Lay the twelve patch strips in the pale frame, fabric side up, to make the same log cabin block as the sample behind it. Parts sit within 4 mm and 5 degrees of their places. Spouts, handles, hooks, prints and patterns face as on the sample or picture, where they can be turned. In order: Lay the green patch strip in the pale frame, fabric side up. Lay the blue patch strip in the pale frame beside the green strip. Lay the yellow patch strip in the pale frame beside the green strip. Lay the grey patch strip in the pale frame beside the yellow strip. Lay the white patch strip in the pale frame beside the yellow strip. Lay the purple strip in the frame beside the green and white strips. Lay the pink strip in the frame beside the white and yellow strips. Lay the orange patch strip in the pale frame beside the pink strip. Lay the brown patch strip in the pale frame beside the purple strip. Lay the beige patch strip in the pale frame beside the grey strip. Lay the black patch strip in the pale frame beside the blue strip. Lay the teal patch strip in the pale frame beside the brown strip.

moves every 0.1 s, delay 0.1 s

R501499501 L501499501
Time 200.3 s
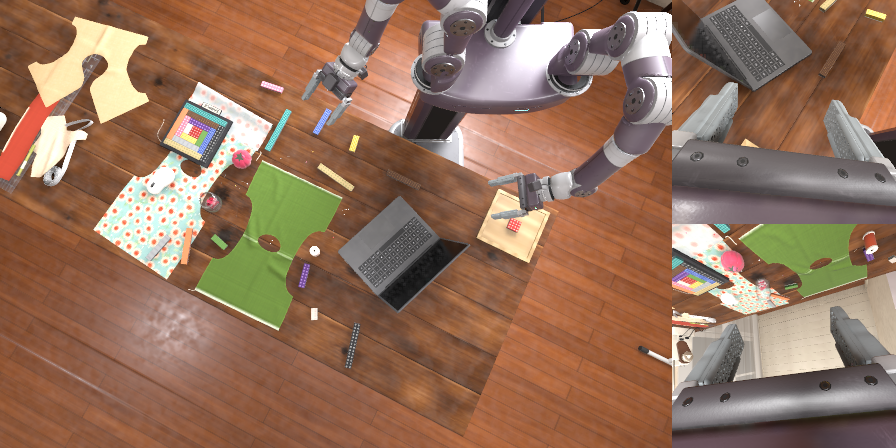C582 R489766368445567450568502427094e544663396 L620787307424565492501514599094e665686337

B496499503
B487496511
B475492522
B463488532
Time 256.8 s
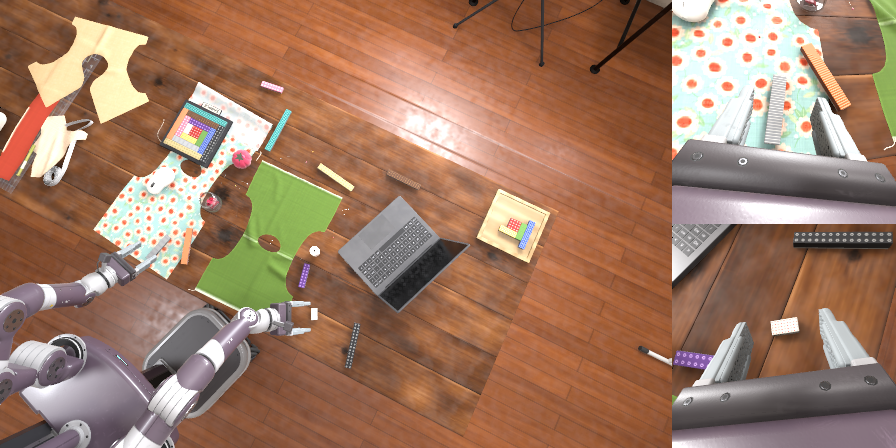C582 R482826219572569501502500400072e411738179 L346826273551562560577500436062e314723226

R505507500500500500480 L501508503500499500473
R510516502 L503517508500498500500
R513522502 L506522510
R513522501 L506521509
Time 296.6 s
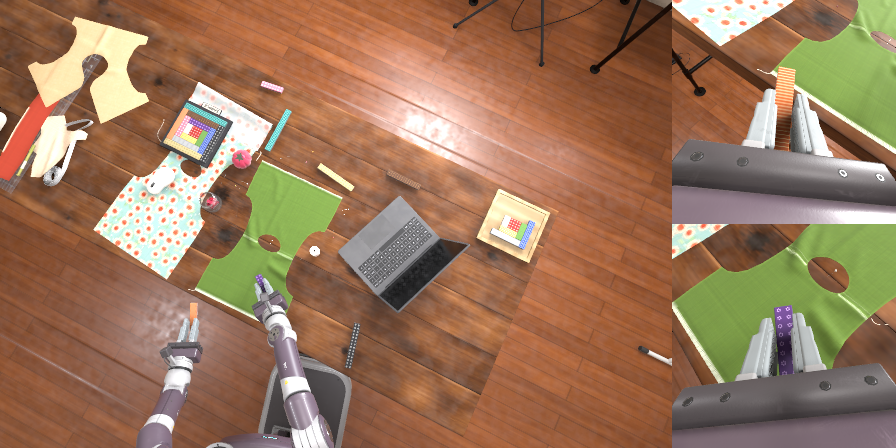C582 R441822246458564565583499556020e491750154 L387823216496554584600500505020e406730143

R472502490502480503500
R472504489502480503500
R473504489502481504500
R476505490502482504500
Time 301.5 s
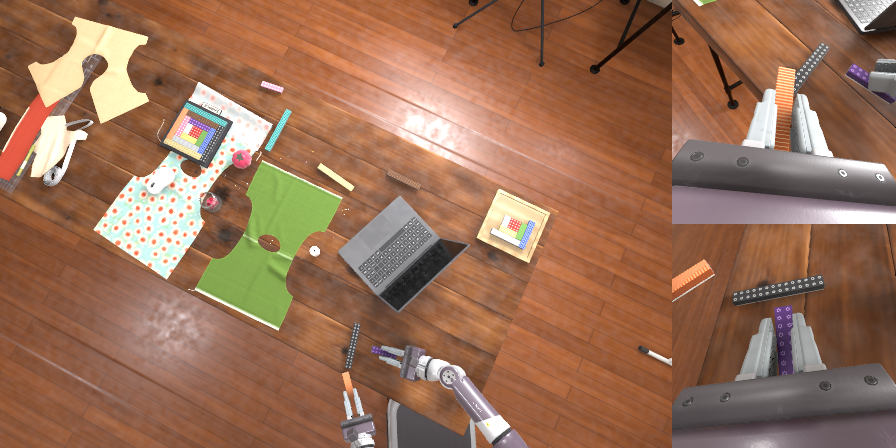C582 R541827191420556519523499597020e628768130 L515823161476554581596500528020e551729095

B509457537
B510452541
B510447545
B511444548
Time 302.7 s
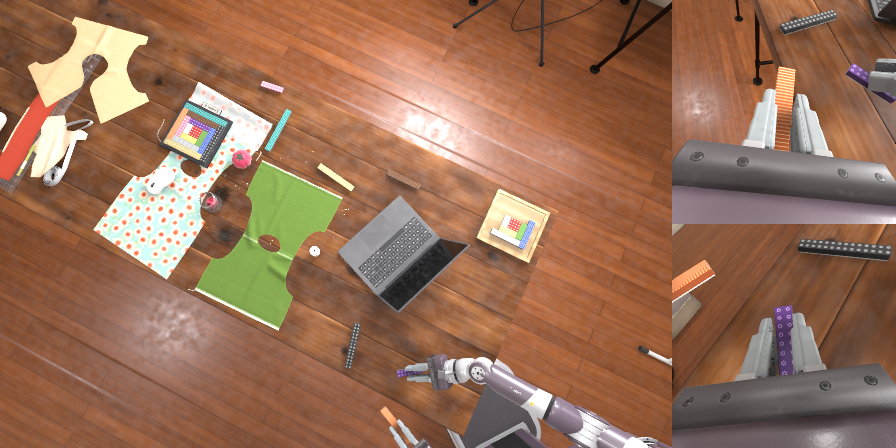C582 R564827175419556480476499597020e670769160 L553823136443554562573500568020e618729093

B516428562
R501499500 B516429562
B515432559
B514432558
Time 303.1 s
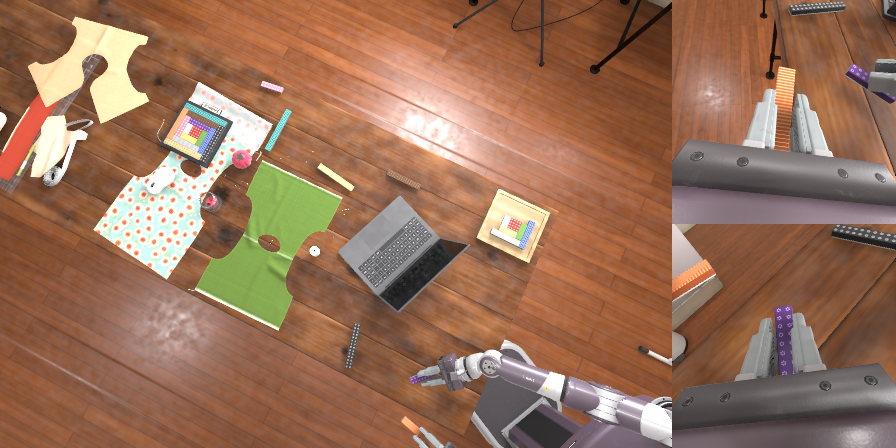C582 R574827171424556466458499591020e681769177 L571823131432553550559500581020e642729101

B514434557
B513438554
B513440552
B512444548
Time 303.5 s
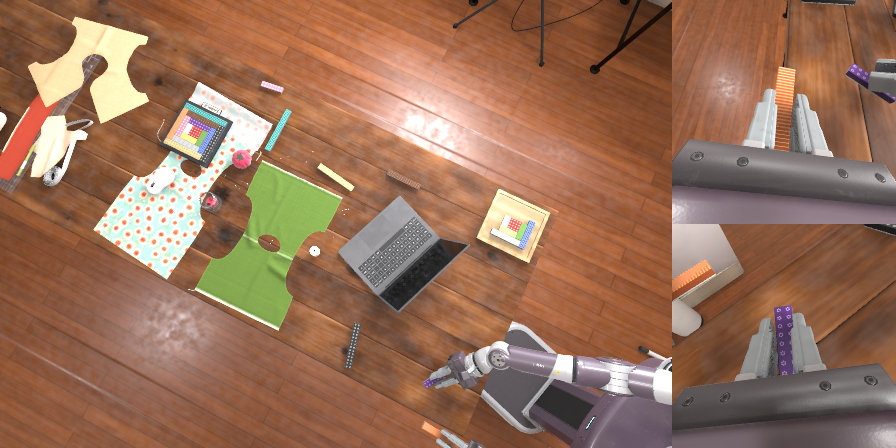C582 R584827169431556453443499582020e688769193 L588823129425554538545500589020e663730112

B511447545
B509452541
B508457537
B507462532
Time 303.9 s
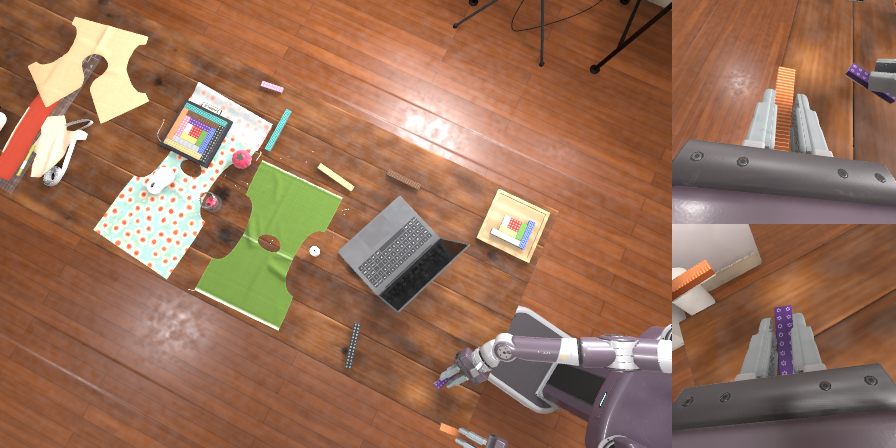C582 R592827169438556445433499574020e692769206 L601823131420554527532500595020e677730122

B506467528
B505472524
B504478519
B503485513
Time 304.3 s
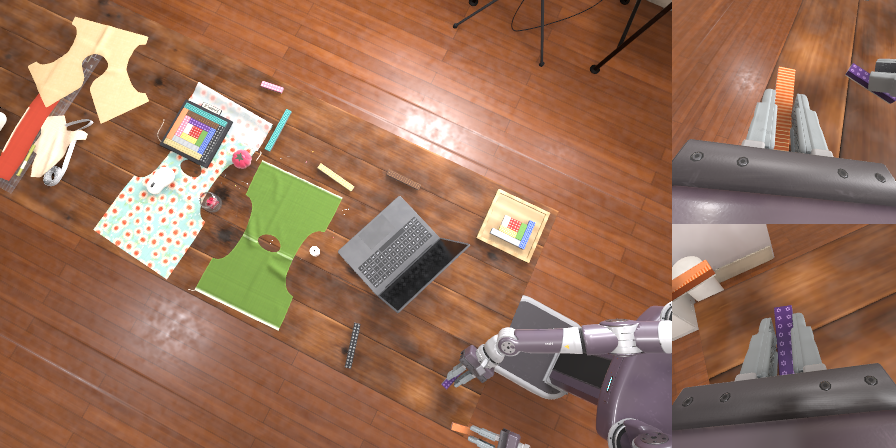C582 R596827170443556440427499569020e693769213 L609823132418554521525500597020e685729129

B502491508
B501496504
B500497502
B500495503
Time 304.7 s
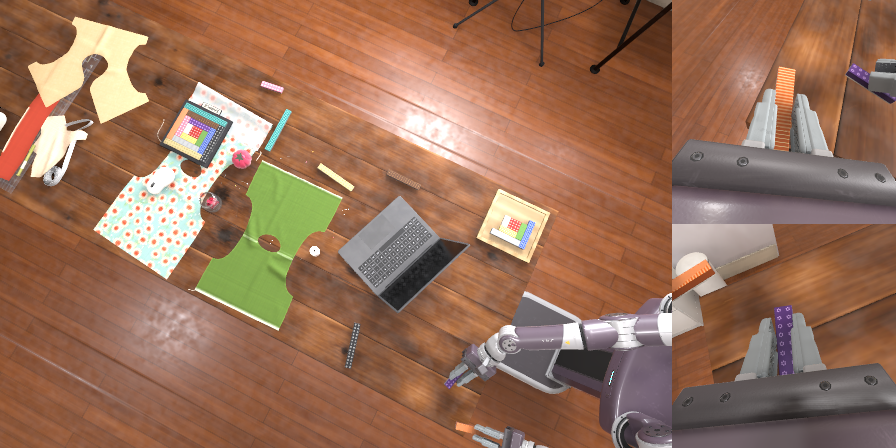C582 R597827170444556439426499567020e693769215 L611823132418554519522500597020e686729131

B500492506
B500488509
B500484512
B500480515
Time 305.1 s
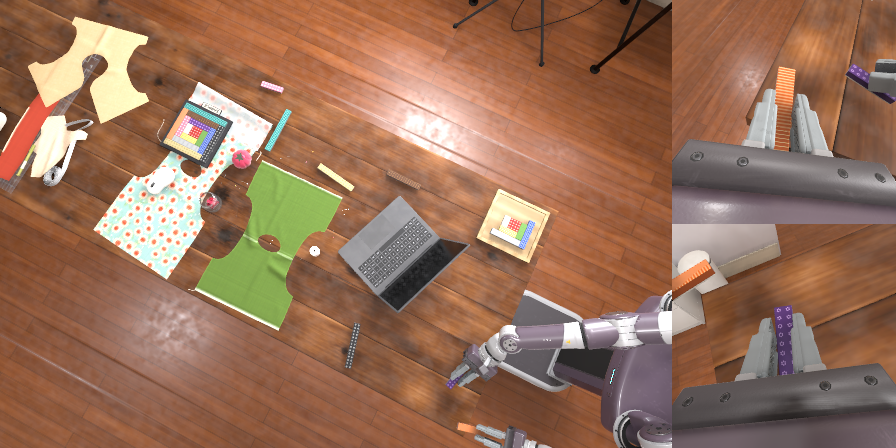C582 R599827170445556438425499566020e694769217 L613823133417554518521500598020e689729133

B501477518
B501474520
B501470522
B501467525
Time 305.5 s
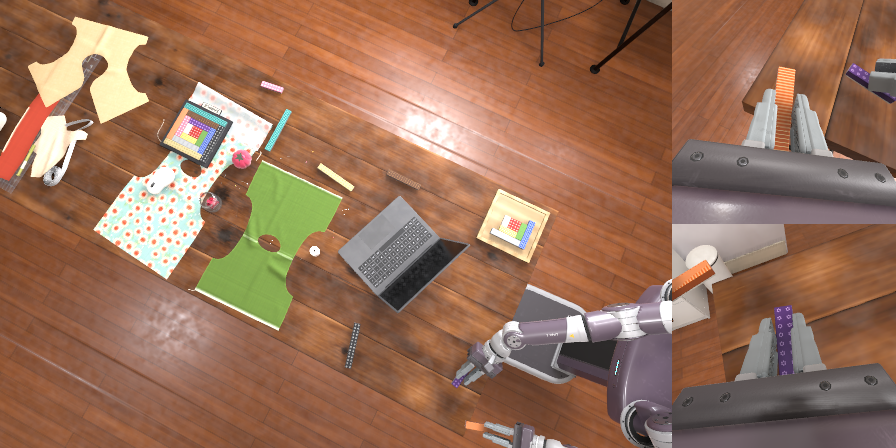C582 R604827171449556434421499561020e697769225 L621823135417554513515500599020e697729140

B501464528
B501460530
B501458531
B502454534
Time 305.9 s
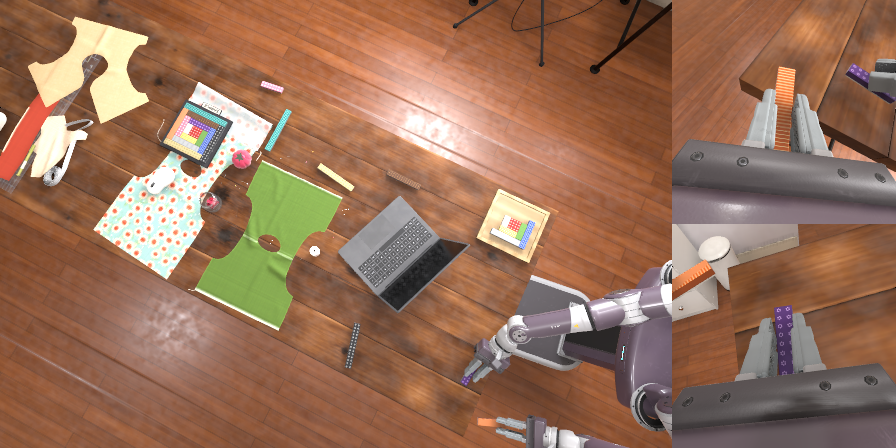C582 R612827174455556430416499554020e700769236 L631823139416554506506500600020e708729151

B502452537
B502450539
B502446541
B503444542
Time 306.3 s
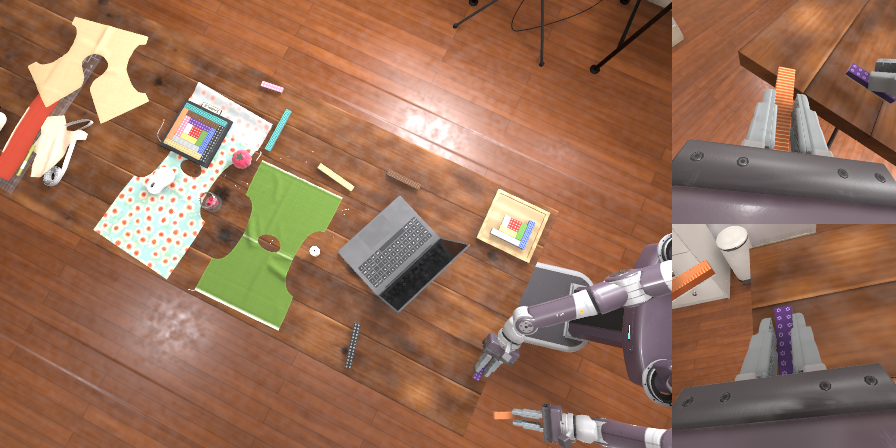C582 R622827178463556426410499544020e702769250 L645823145416554496495500600020e720729167

B503441544
B503439547
B503437548
B503435549
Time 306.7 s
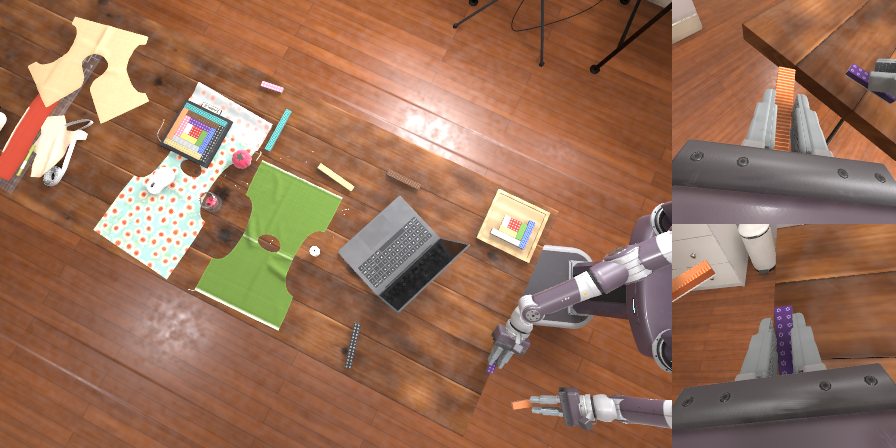C582 R633827184474556421405499531020e702769266 L660823155417554484481500598020e731729187

B503433551
B504431552
B504430553
B504429554
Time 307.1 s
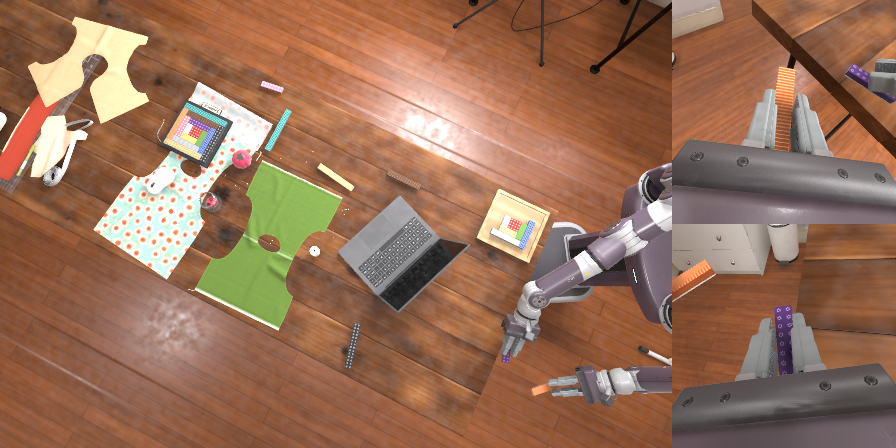C582 R644827193486556418401499516020e700769285 L676823169420553472467500594020e741729211

B504427556
B504427556
B504426556
B505424557
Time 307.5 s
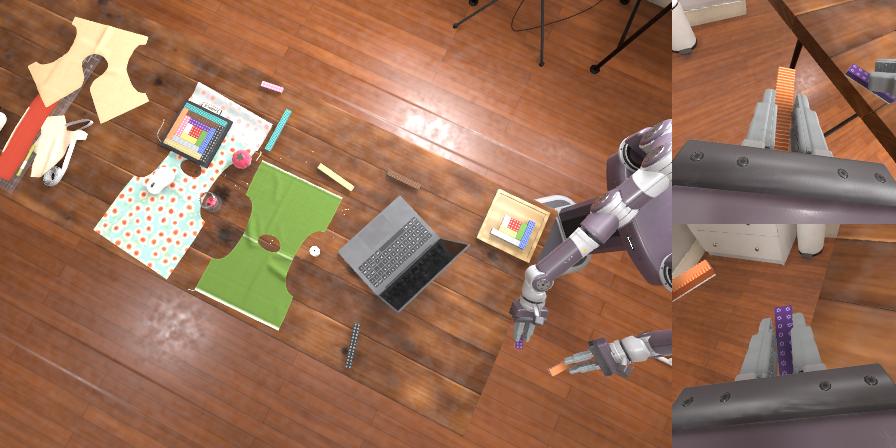C582 R655827204500556417400499499020e694769305 L690823186426554459451500587020e747729239

B505425557
B505424558
B504423558
B504423558
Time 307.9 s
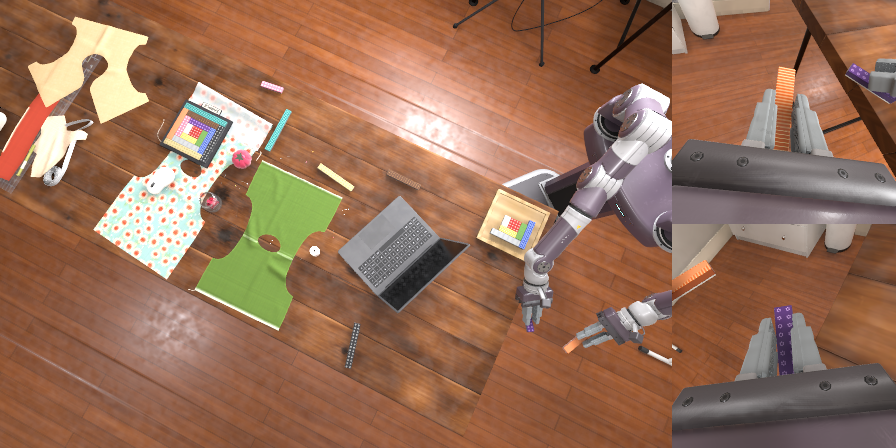C582 R663827218514556418402499482020e685769324 L701823206435554447437500577020e748729268

B504424558
B505425558
B505425557
B504425556
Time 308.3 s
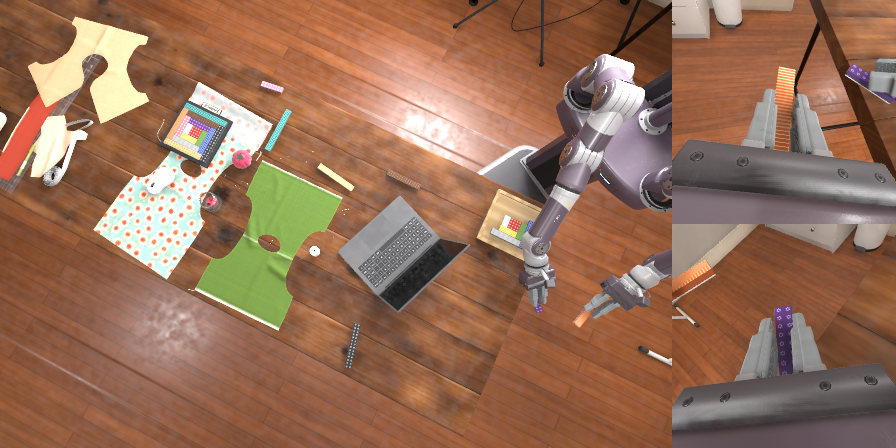C582 R670827233529556422406499465020e672769341 L709823228445553436424500565020e745730297

B504425557
B504428555
B504428555
B504430553
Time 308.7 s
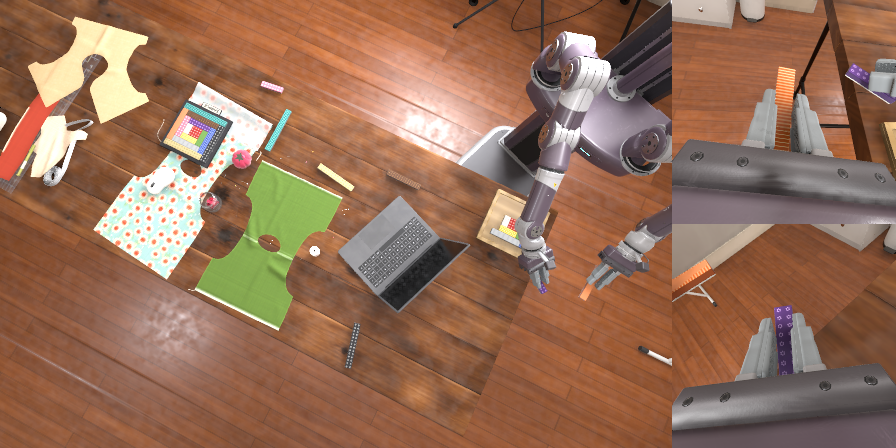C582 R673827249541556428414499450020e657769355 L713823250457553427414500551020e736729325

B504432552
B504433550
B503435549
B503437548
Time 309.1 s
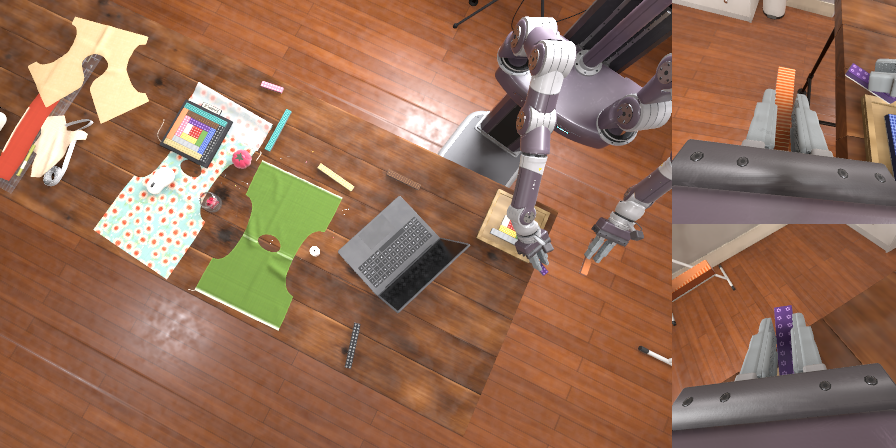C582 R674827263552556435423499437020e642769366 L713823271469554422407500537020e724730348

B503438547
B503442544
B503443543
B502446541
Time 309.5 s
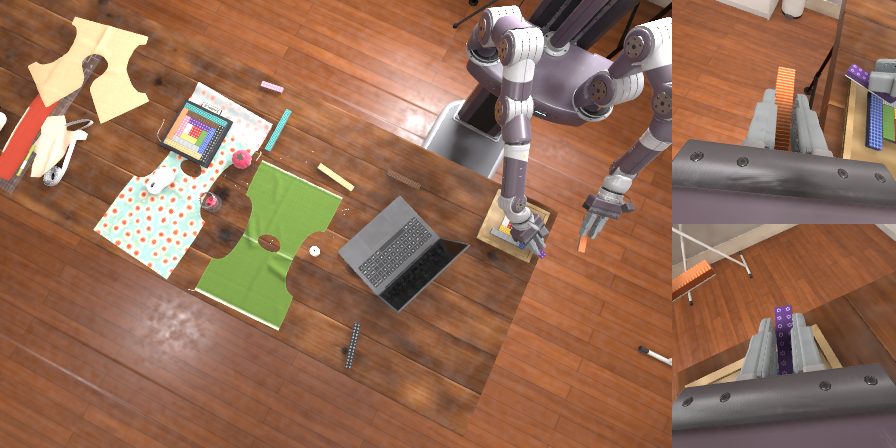C582 R672827276561556443432499426020e627769373 L710823289480553418403500524020e711730366

B502448540
B502451537
B502453535
B502457533
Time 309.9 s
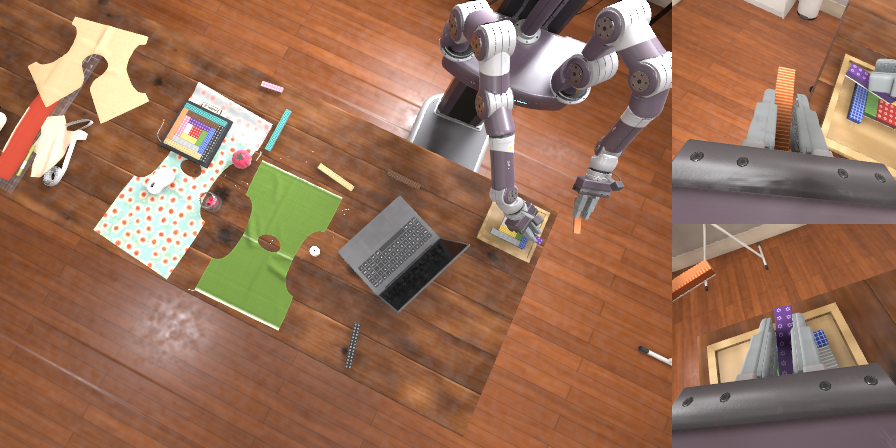C582 R670827287567556451441499419020e613769378 L706823304490554416401500512020e698730381

B501460531
B501463528
B501466526
B501470523
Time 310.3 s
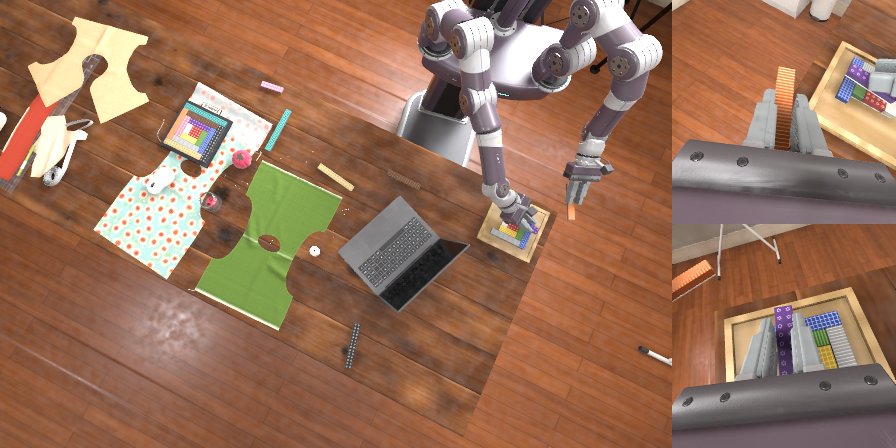C582 R667827295571556457449499414020e603769380 L702823315497554416400500503020e687730390

B501473521
B501475518
B500479515
B500483513
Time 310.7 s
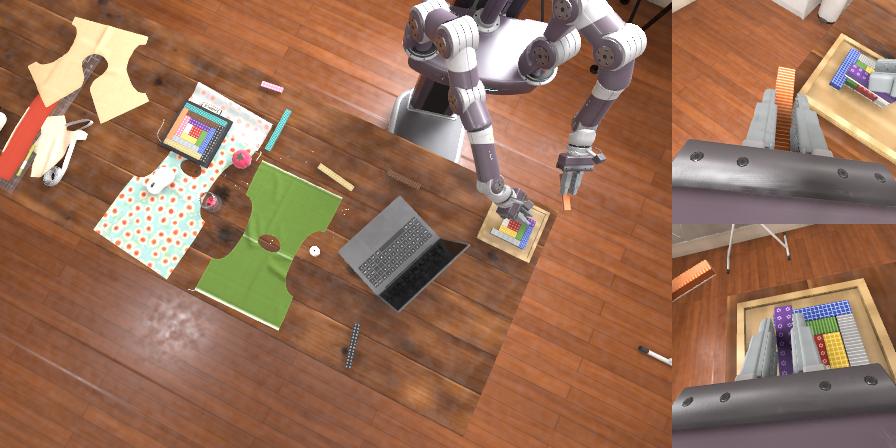C582 R665827299573556461454499411020e598769381 L698823322502554416400500497020e681730395

B500487510
B500490508
B500494505
hold
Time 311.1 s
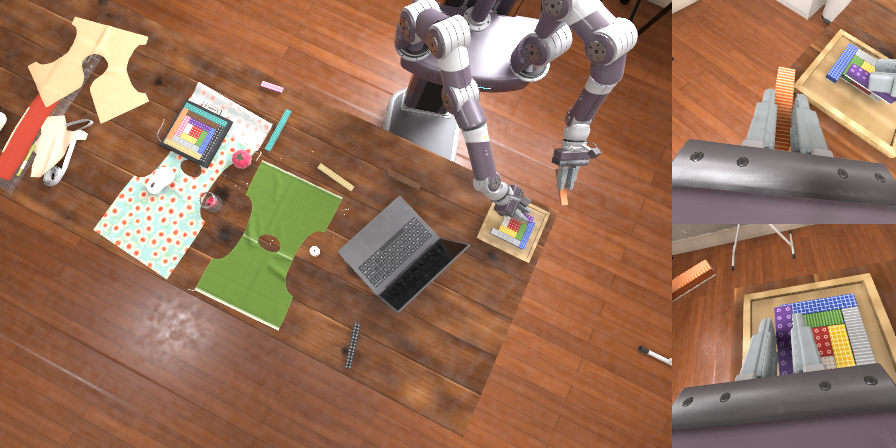C582 R664827302575556464457499410020e593769381 L696823326505554416400500494020e676729399

hold
hold
R500506503500501500500
R500512504e503504499
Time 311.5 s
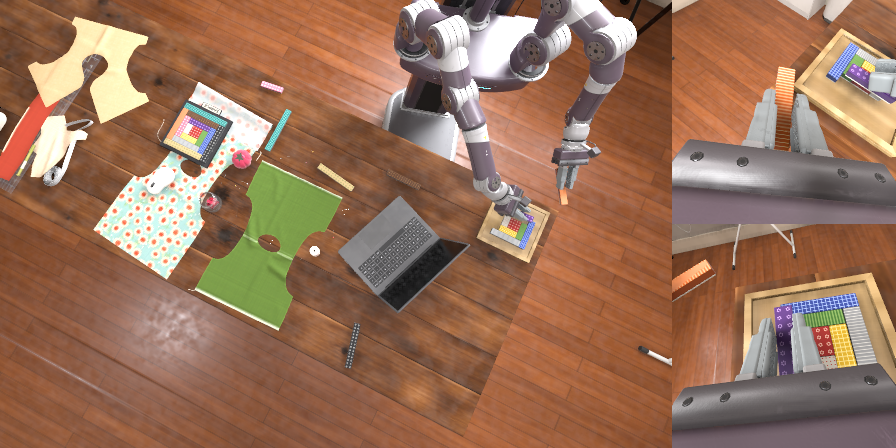C582 R664827302575556464457499410020e594770382 L697823326505554416400500494020e676729399

R500513503e503505497
R500511501e502505497
R500507498e502503495
R499501495e502500494
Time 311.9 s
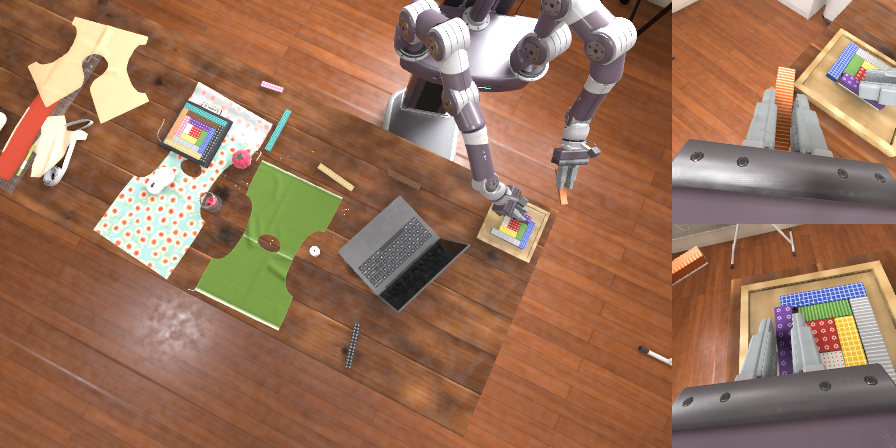C582 R665833303574556464456499410020e594771381 L696823326505554416400500494020e676729399

R498500496e501499495
R499499499500501500510e501499498
R499499501500501500508e501500499
Re501500500
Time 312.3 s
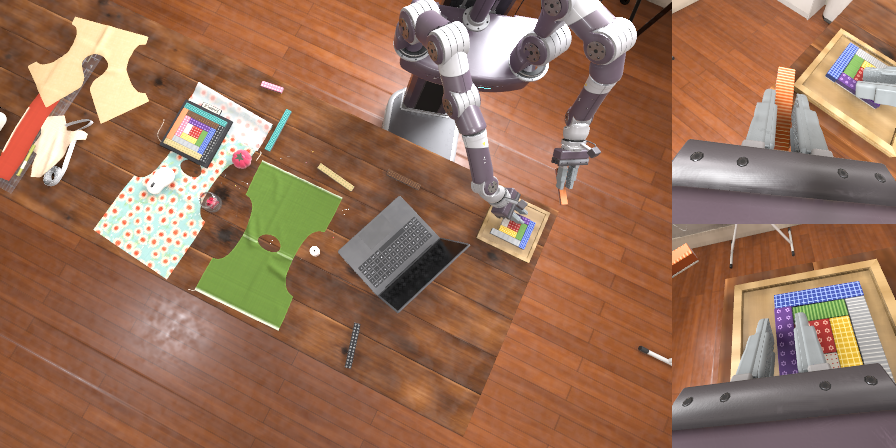C582 R664834301574556463456500410030e595771379 L696823326505554416400500494020e676729399

hold
hold
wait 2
R495487504 L486499498500504500500
R487474508500500500540 L473499495500508500500
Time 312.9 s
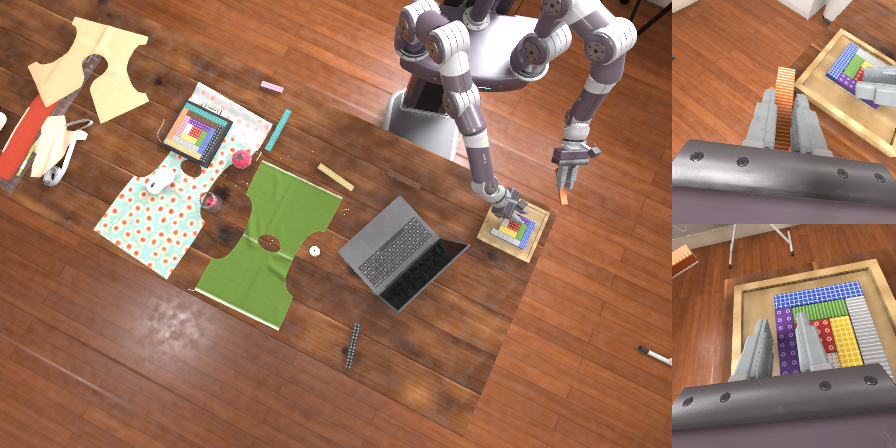C582 R664833301574556463456500410028e595771379 L696823326505554416400500494020e676729399

R473470516500500500540 L464498494500511500500
R461473523500500500540 L462498494500511500500
R455479527500500500527 L469499495499509500500
R452483529 L478499496499507500500
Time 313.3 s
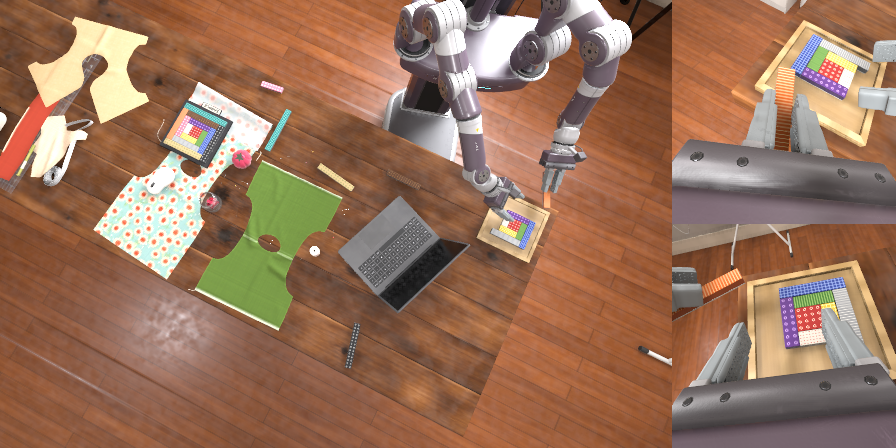C582 R652822309574555462455499411091e588758385 L681823322493554416400500509020e673729397

R452487529501500501500 L489499499500504500500
R451490529501501501500
R451492529 L499499501
R450493529501502500500e486489514 Le508493483
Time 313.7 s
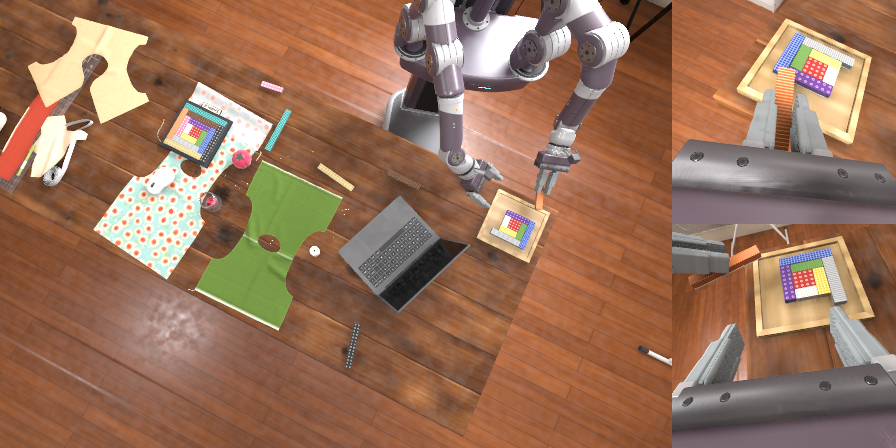C582 R628816323573556461453499411094e574745401 L677823321488554416401500514020e672729396

R450494529501503500500
R450495529500504501500
R450494530500504501500
R451496530501504501500
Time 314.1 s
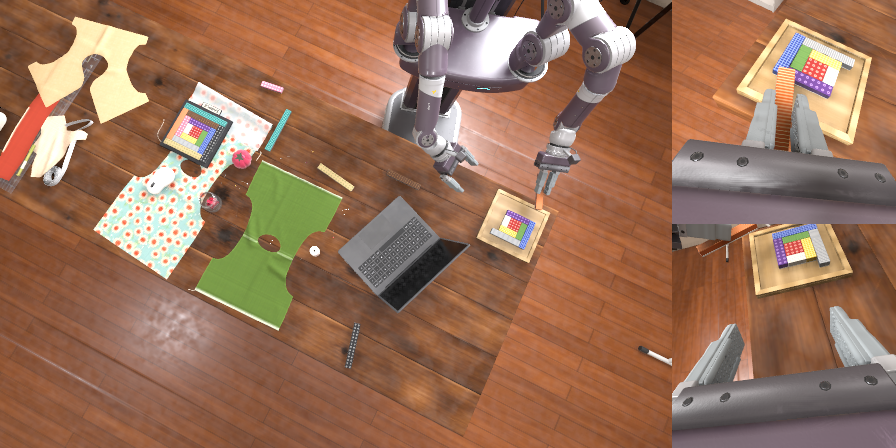C582 R610815333571556457449499414094e567737408 L677823321488554416401500514020e674727392

R450497529501506500500
R451498528501507500500
R451499528501508501500
R451499528501508501500
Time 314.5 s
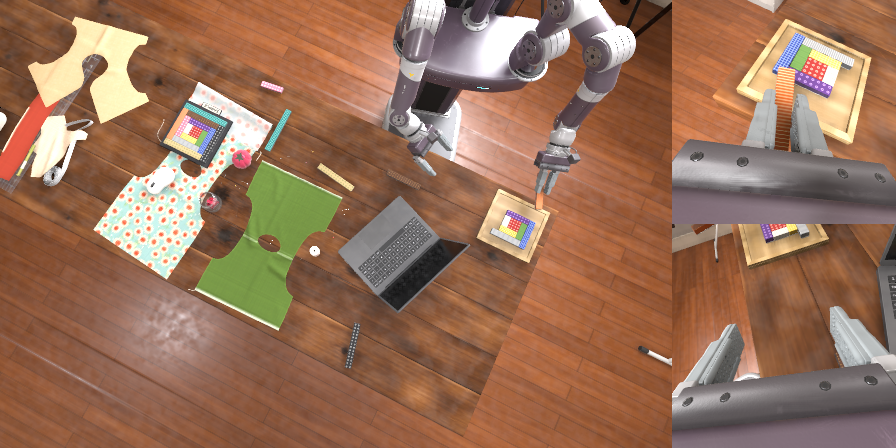C582 R585814347565557450440499420094e558725415 L677823321488554416401500514020e674727392

R450499529500510500500
R451500529500511500500
R450500528501513501500
R450500528501514501500
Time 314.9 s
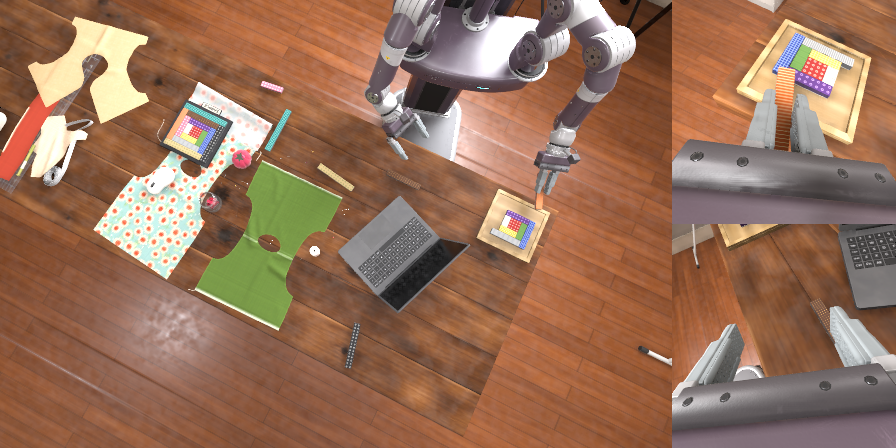C582 R566813359558557441429499430094e552721419 L677823322488554416401500514020e674727392

R450500528501516500500
R450500528501517500500
R448500528501518501500
R448501528501519501500
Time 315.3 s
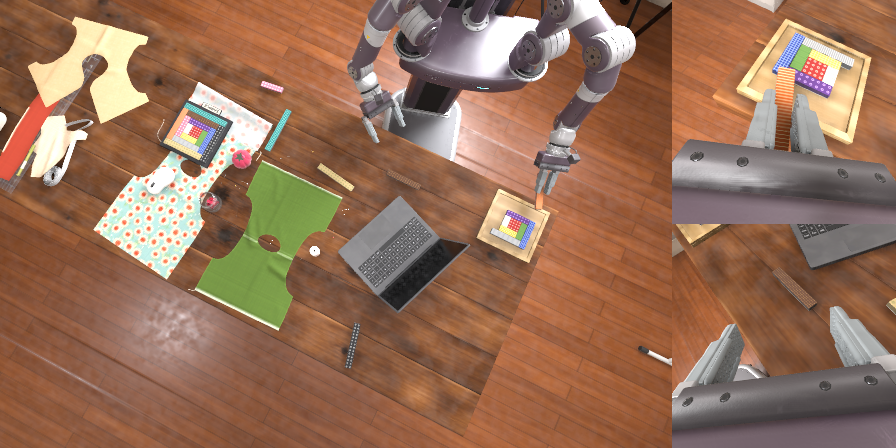C582 R542813373539557428412499452094e543718429 L677823322488554416401500514020e674727392

R448502528501519500500
R447502529501519500500
R447502529501519501500
R447502528501519501500
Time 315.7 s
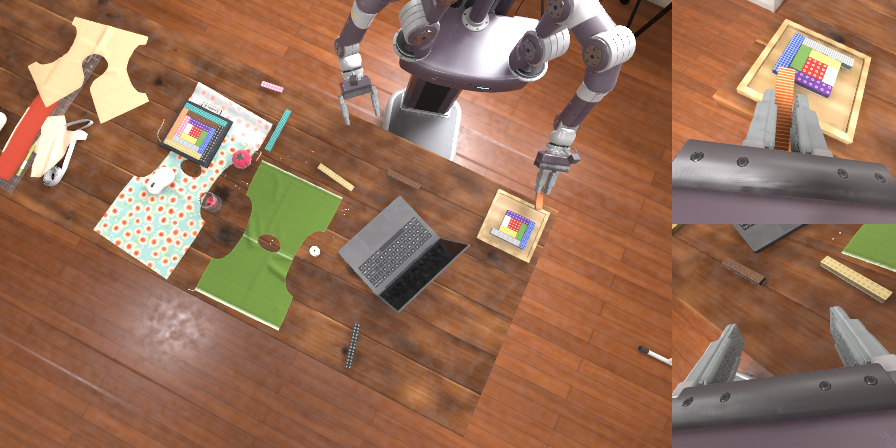C582 R522814384521558421403500475094e539719435 L677823322488554416401500514020e674727392

R448503529501518501500
R447503530501517500500
R447503530501516500500
R447504529501515501500
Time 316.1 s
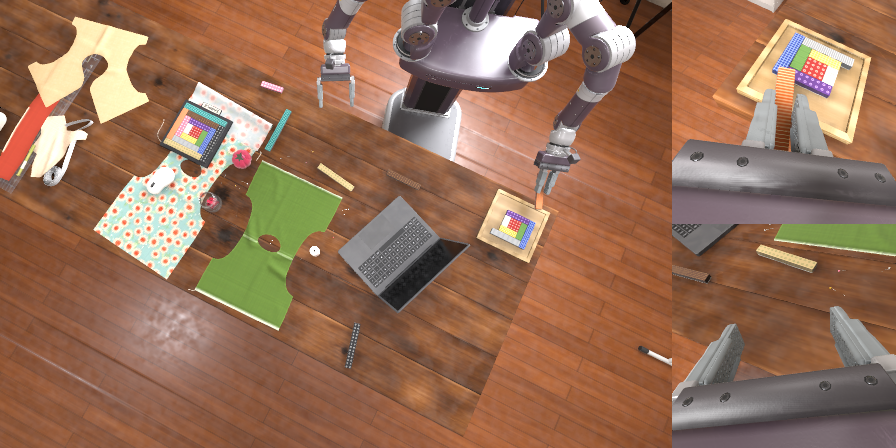C582 R497815398498558419400500502094e531722443 L677823322488554416401500514020e674727392

R447505529501513501500
R448506529501511500500
R449506530501510500500
R448507530501510501500
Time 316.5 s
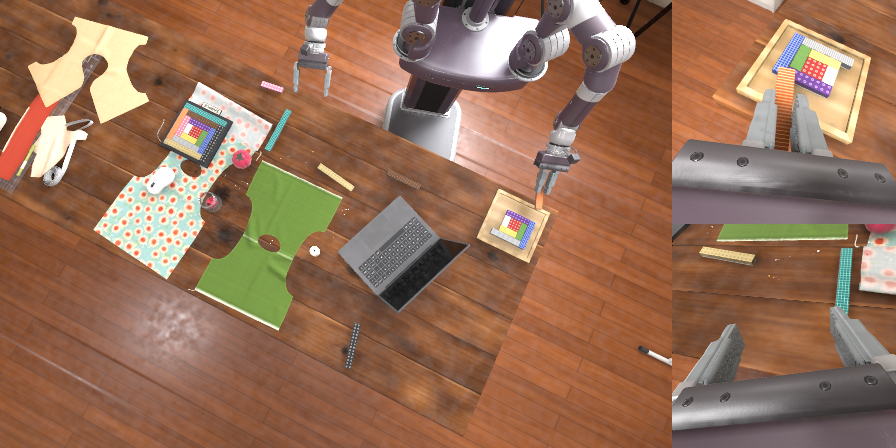C582 R475818411485559420402500519094e521727450 L677823322488554416401500514020e674727392

R449509529501509501500
R450510529501507500500
R454511527501506500500
R461512523501505501500
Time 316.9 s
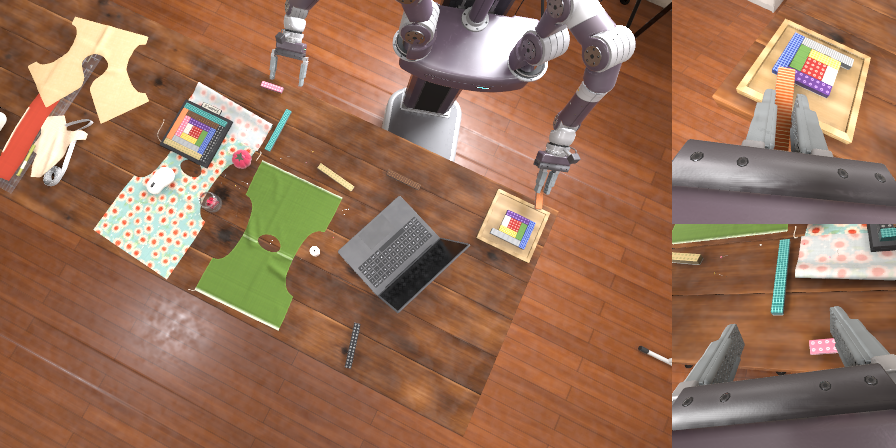C582 R456821422478559423404500527094e513734455 L677823322488554416401500514020e674727392

R471511517501504501500
R482509511
R491504506
hold
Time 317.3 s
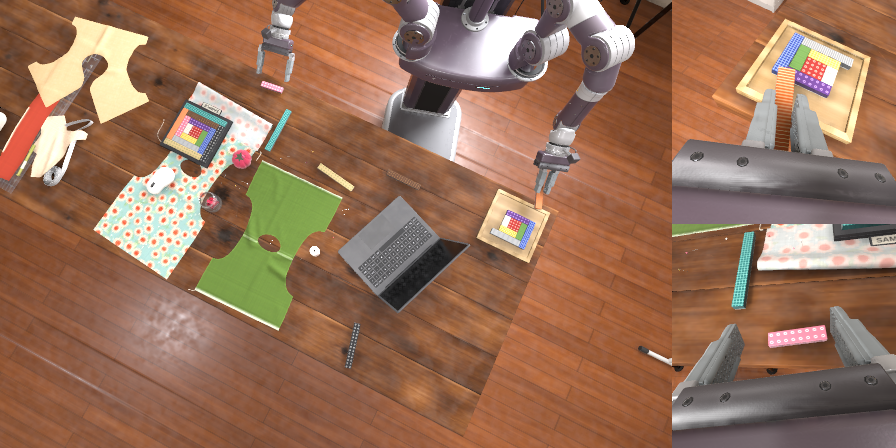C582 R445826428475560424405500531094e506743459 L677823322488554416401500514020e674727392

hold
hold
hold
L501500500
R501500499 L502501499
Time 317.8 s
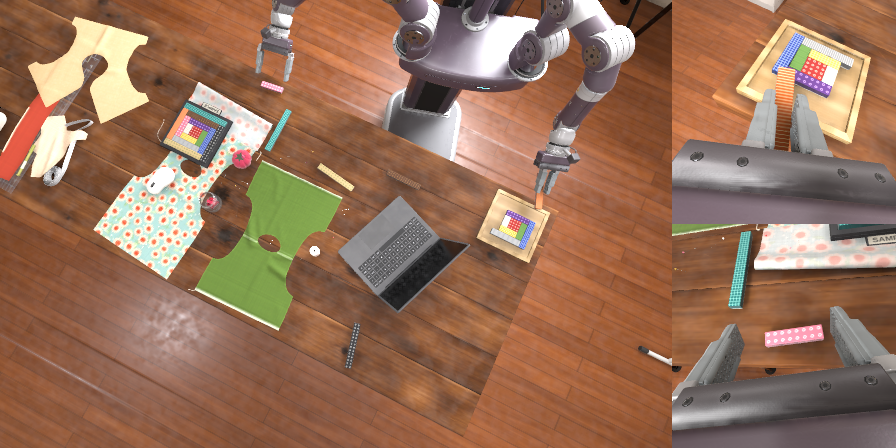C582 R445826429475560424405499531094e506743459 L677823322488554416401500514020e674727392

hold
R502499499
hold
hold
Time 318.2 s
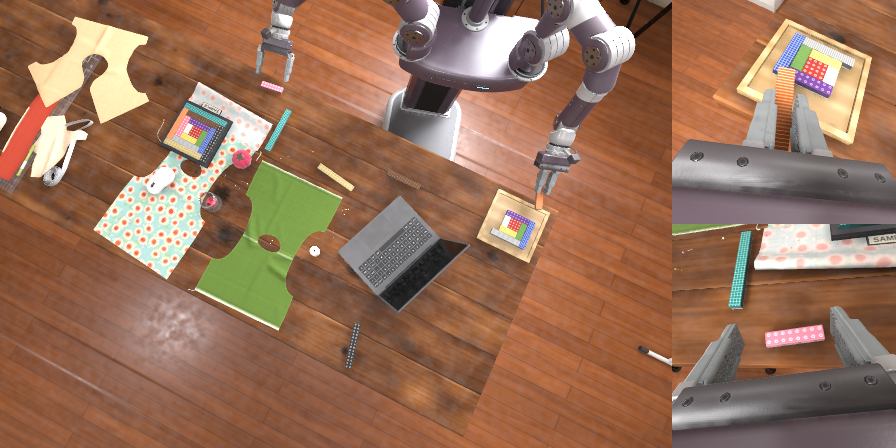C582 R445826428474560424405499531094e506743459 L677823321488554416401500514020e674728391

R497508497
R494517495
R494522493
R496522492
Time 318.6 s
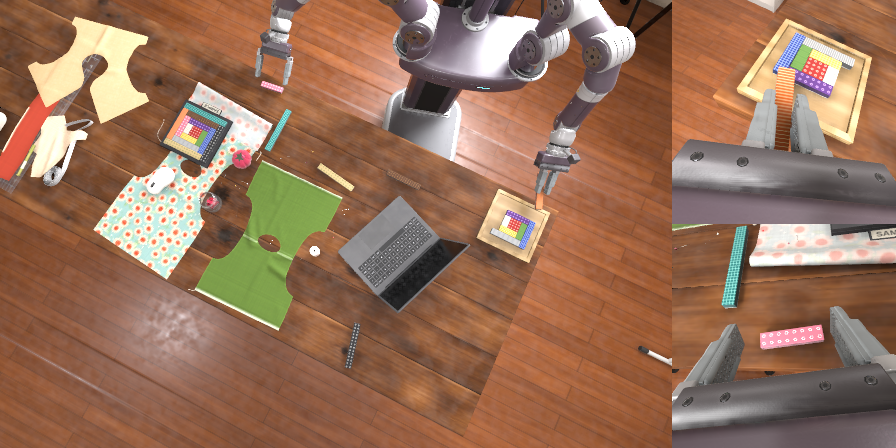C582 R443832426475560424405500531094e503749458 L677823321488554416401500514020e674728391

R498517494
R499510496
R500505498
hold
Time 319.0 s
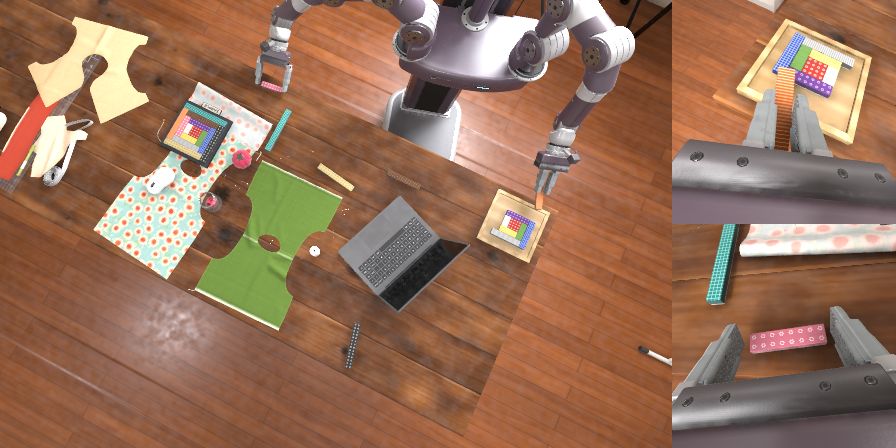C582 R442838424475560424405500531094e502753457 L677823321488554416401500514020e674728391

hold
R501498500500501500460
R501499500500501500460
R501499500500500500460
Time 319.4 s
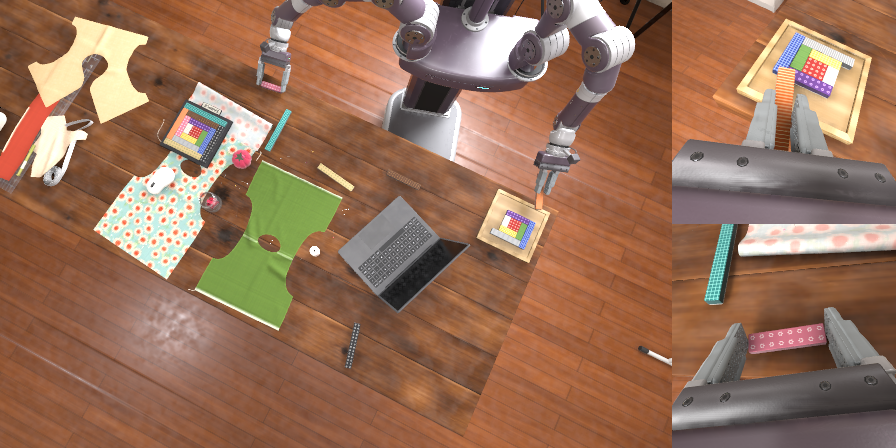C582 R441838424474560424405500532082e502753457 L677823321488554416401500514020e674728391

R501499500500500500490
R501499500500500500490
R501499500500500500490
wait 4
R503485496500499500500
R506471491500498500500
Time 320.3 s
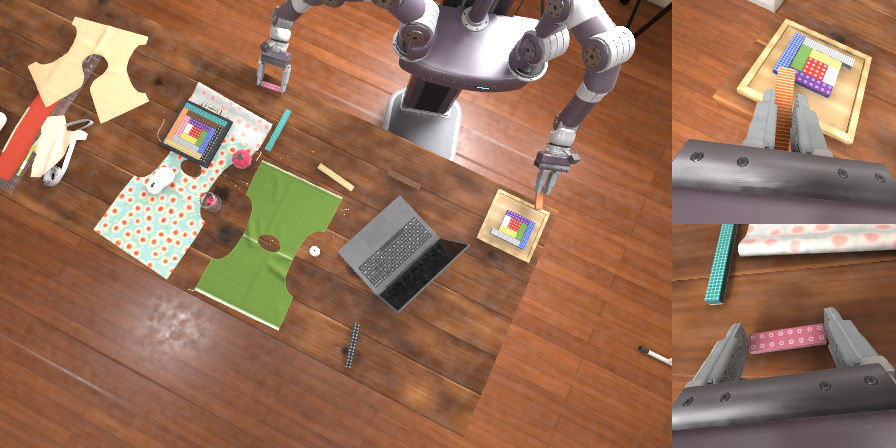C582 R442838424474560424405500532082e502753457 L677823321488554416401500514020e674728391

R514466478500496500500 L502500500
R522468466500494500500
R527473458500492500500
R531479454499491500500
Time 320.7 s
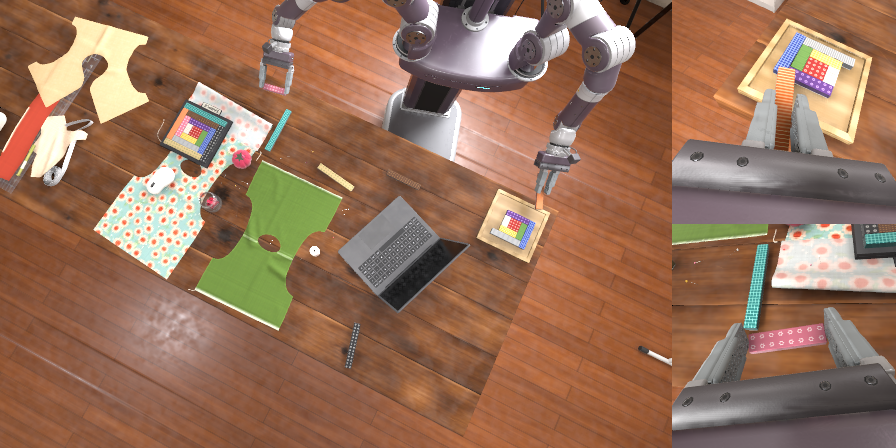C582 R450823411480560423403499525082e508738449 L677823321489554416401500514020e674728391

R533484454499490500500
R535487455500489500500
R537489455500489499500
R538491456499489499500
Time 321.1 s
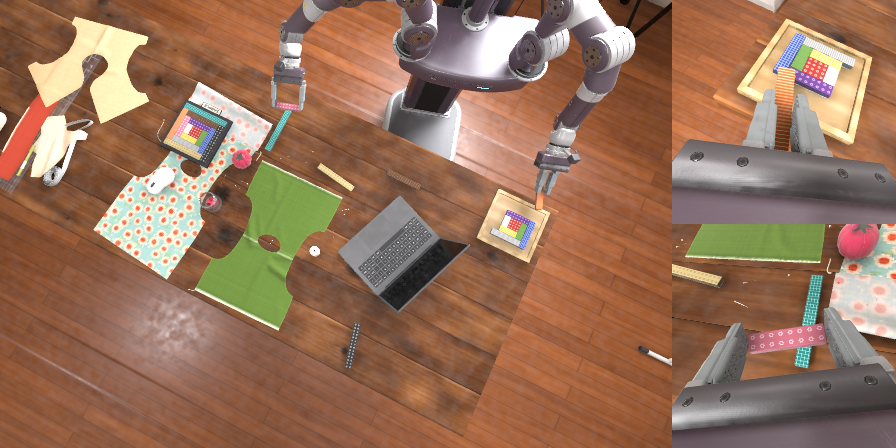C582 R464817390491560421401499510082e514731439 L677823321489554416401500514020e674728391

R539493457499488500500
R540494458499488500500
R542495459500488500500
R543496460500488500500
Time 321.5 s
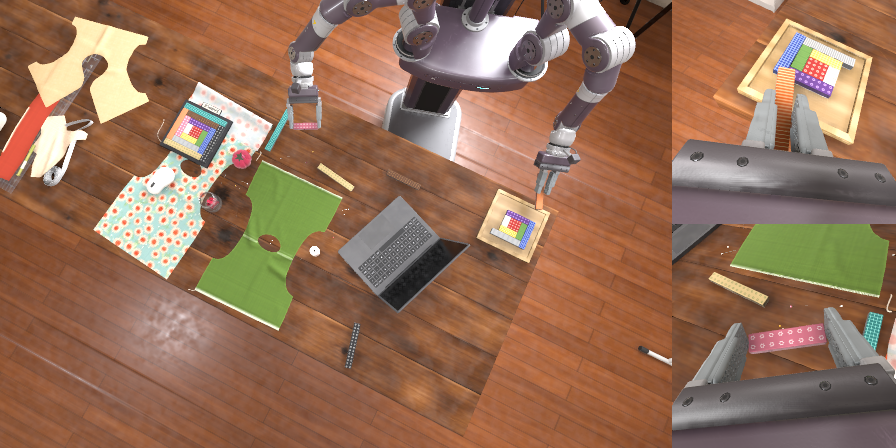C582 R481815372505560420400499493082e520727429 L677823321489554416401500514020e674728391

R544498461499488499500
R545498462499488499500
R545498464499487500500
R547499465500487500500
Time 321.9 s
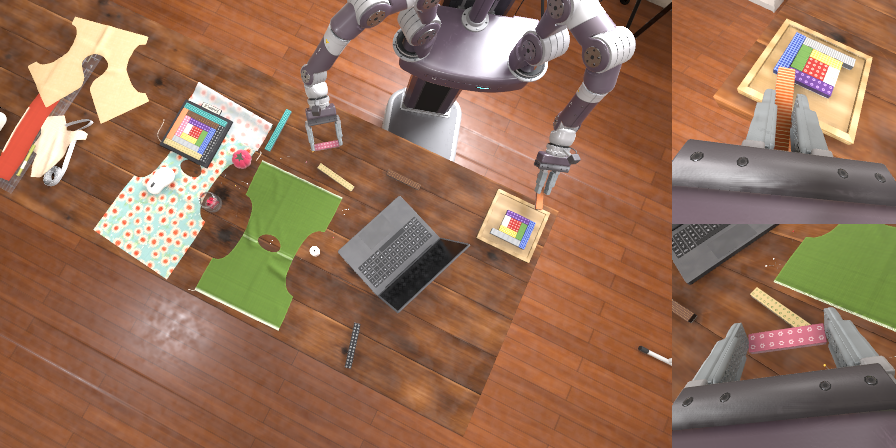C582 R500814354519560422403499475082e526726420 L677823321489554416401500514020e674728391

R548499466500488500500
R548499468499488499500
R549499470499488499500
R549500471500488500500
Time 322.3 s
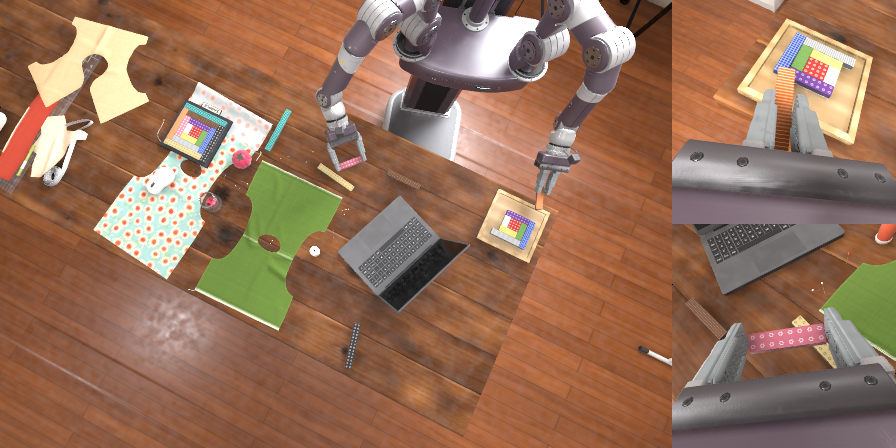C582 R520814340533560427409499458082e532726411 L677823321489554416401500514020e674728391

R551500472500488500500
R551499473499489499500
R551499474499489500500
R551500476499490500500
